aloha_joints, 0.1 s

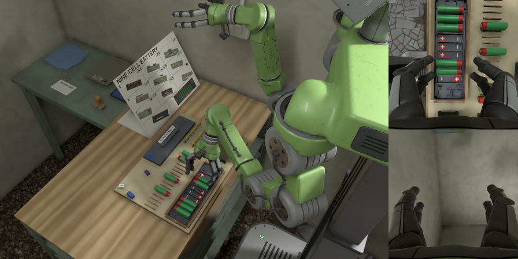R joints -4 -6 58 109 147 97 61, 612 -182 550, 98 0 -18, 0 100 0, 126, tips 18 -74 147, 18 74 147, -18 74 147, -18 -74 147. L joints -35 -18 50 68 96 149 -33, 404 89 68, 0 42 -91, 100 0 1, 76, tips 18 46 147, 18 -46 147, -18 -46 147, -18 46 146. Torso joints 814. Base. Camera 51 703 1120, 35 -57 -75, -85 -52 0
[-0.607, -0.306, 0.874, 1.191, 1.678, 2.603, -0.572, 0.61, 0.018, 0.046, 0.147, 0.018, -0.046, 0.147, -0.018, -0.046, 0.147, -0.018, 0.046, 0.146, -0.062, -0.102, 1.017, 1.906, 2.560, 1.702, 1.070, 1.00, 0.018, -0.074, 0.147, 0.018, 0.074, 0.147, -0.018, 0.074, 0.147, -0.018, -0.074, 0.147, 0.814, 0.000, 0.000, 0.000]

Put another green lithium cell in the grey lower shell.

[-0.584, -0.141, 0.813, 1.081, 1.699, 2.573, -0.566, 0.61, 0.018, 0.047, 0.147, 0.018, -0.047, 0.147, -0.018, -0.047, 0.147, -0.018, 0.046, 0.146, -0.061, -0.099, 1.016, 1.904, 2.561, 1.700, 1.070, 1.00, 0.018, -0.074, 0.147, 0.018, 0.074, 0.147, -0.018, 0.074, 0.147, -0.018, -0.074, 0.147, 0.814, 0.000, 0.000, 0.000]
